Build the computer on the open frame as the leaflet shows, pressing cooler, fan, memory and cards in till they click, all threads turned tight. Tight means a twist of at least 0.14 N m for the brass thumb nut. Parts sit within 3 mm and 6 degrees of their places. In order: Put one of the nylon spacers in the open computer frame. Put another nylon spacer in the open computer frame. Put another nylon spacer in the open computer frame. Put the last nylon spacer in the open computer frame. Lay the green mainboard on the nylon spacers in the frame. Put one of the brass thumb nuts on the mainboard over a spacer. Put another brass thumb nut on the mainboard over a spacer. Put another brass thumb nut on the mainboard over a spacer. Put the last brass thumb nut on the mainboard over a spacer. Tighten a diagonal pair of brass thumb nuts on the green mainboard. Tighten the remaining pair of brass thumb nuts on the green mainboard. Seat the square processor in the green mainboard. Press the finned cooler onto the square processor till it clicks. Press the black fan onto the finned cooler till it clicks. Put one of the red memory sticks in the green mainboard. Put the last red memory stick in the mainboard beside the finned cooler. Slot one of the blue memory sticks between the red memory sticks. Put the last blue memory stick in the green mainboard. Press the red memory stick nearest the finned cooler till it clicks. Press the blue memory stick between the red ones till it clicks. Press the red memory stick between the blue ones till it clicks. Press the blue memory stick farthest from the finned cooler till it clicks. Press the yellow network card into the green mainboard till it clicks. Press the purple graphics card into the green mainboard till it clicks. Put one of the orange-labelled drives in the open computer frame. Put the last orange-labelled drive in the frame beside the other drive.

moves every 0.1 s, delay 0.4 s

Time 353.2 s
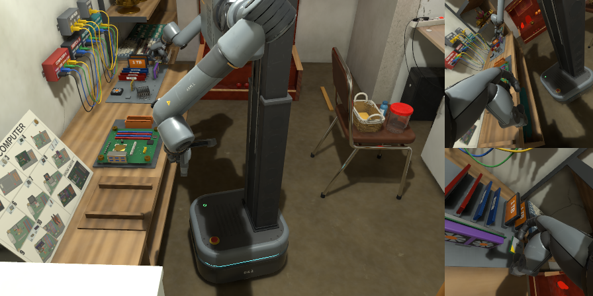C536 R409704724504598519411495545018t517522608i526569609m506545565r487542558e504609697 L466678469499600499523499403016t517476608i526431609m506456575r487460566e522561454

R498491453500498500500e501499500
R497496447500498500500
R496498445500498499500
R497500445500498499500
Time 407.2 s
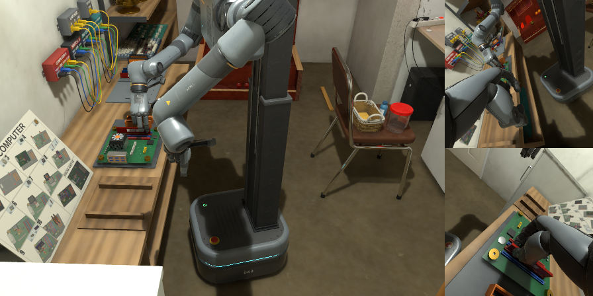C536 R419702560498600496504496400001t516538623i524556625m506555624r487542557e460647662 L466678469499600499523499403016t517476608i526431609m506456575r487460566e522561454

hold
hold
hold
Rt502519492i499487495m500490495r500501499
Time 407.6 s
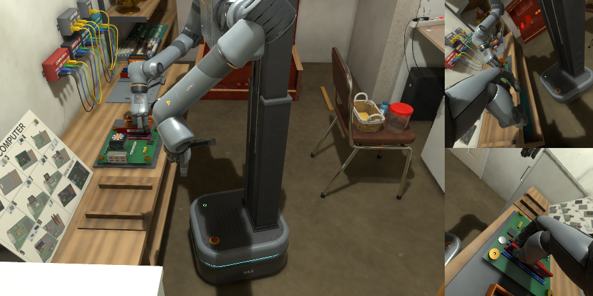C536 R419703560498600496504496400001t516538623i524556625m506555624r487542557e461648662 L466678469499600499523499403016t517476608i526431609m506456575r487460566e522561454

Rt501508497i500495498m500496498
Rt500499500i500501500m500501500r500499500
Rt500499500r500499501
Rt500499500i500502500m500502500
Rt500498500i500502500m500502500
Rt500497500i500504500m500504500
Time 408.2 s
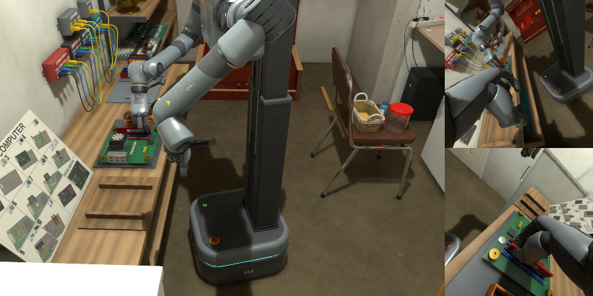C536 R419703560498600496504496400001t516537623i524556625m506555624r486543556e461648662 L466678469499600499523499403016t517476608i526431609m506456575r487460566e522561454

Rt500497500
Rt500499500i500503500m500503500r500499504
Rt500499500r500499505
Rr500498506
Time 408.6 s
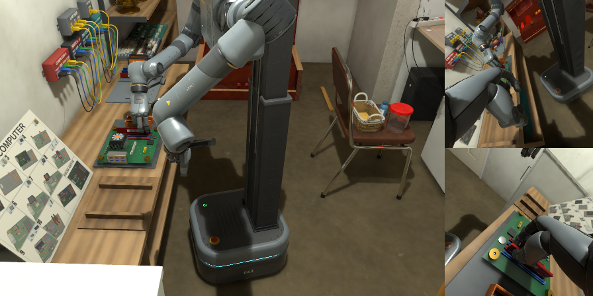C536 R419703560498600496504496400006t516535623i524558625m506557625r487542557e461648662 L466678469499600499523499403016t517476608i526431609m506456575r487460566e522561454

R500495500r500499505
R500488501r500500504
R498481507
R496478517
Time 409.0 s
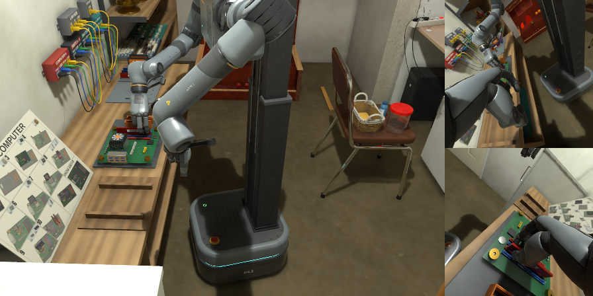C536 R419703560498600496504496400012t516533623i525562625m506561625r487541561e461648662 L466678469499600499523499403016t517476608i526431609m506456575r487460566e522561454

R494486532501500500500r500500501e505487524
R491496545e510482530
R489501552
R488501554
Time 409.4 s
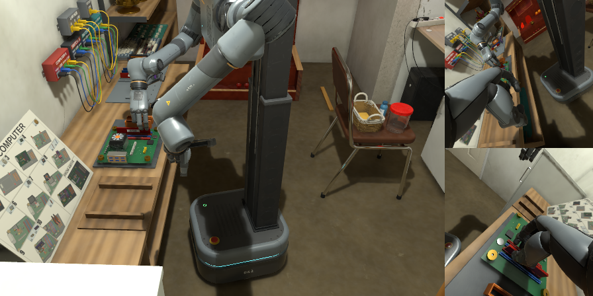C536 R419698561498600496504496400013t516532623i525562625m506561625r487540566e460646664 L466678469499600499523499403016t517476608i526431609m506456575r487460566e522561454

R488502554501500499500
R488502554
R489502554501500500500
R489502555502500500500e510474520
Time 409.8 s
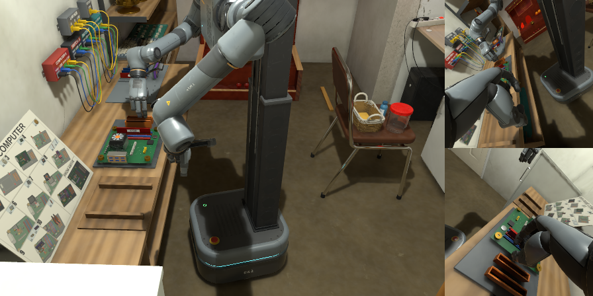C536 R416694578498600497504497400013t516532623i525562625m506561625r487540567e463639676 L466678469499600499523500403016t517476608i526431609m506456575r487460566e522561454

R489502554e509477516
R488502554e508478513
R488502554e506481510
R489502554501500499500
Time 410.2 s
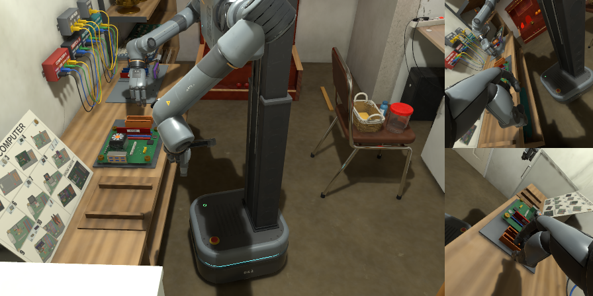C536 R411695602498600497504498400013t516532623i525562625m506561625r487540567e467626689 L466678469499600499523500403016t517476608i526431609m506456575r487460566e522562454

R489502553
R489501553
R489501553502499500500
R489502554
